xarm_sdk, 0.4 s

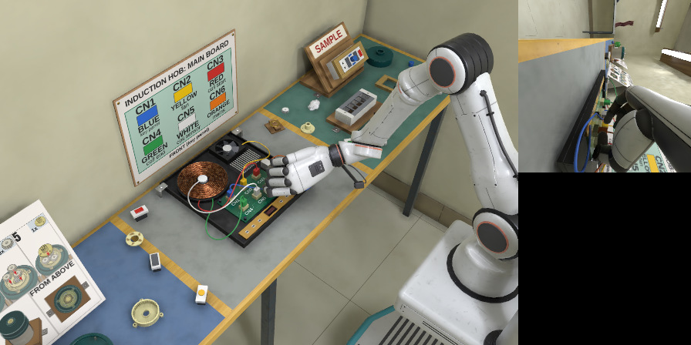R 656 77 42, 82 17 -54, -9 98 17, 9, tips 25 45 155, 25 88 156, 9 62 101, -14 58 89, -31 56 80. Base. Camera 10 858 1153, 45 -52 -73, -75 -66 0
arm.set_servo_cartesian([655.5, 76.9, 42.5, 162.8, 55.3, 171.0])
arm.set_gripper_position(58)
arm.move_thumb(24.8, 44.6, 154.6)
arm.move_index(25.1, 88.5, 156.4)
arm.move_middle(9.3, 61.9, 100.8)
arm.move_ring(-14.3, 58.4, 89.2)
arm.move_little(-30.7, 56.5, 80.3)
base.move(0.0, 0.0, 0.0)

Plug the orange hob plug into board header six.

arm.set_servo_cartesian([614.6, 76.5, 105.2, 170.1, 45.7, 176.6])
arm.set_gripper_position(93)
arm.move_thumb(24.1, 39.6, 154.5)
arm.move_index(23.8, 93.6, 156.4)
arm.move_middle(8.9, 61.7, 105.3)
arm.move_ring(-14.3, 57.8, 92.9)
arm.move_little(-30.4, 56.4, 83.2)
base.move(-0.1, 0.1, 0.0)
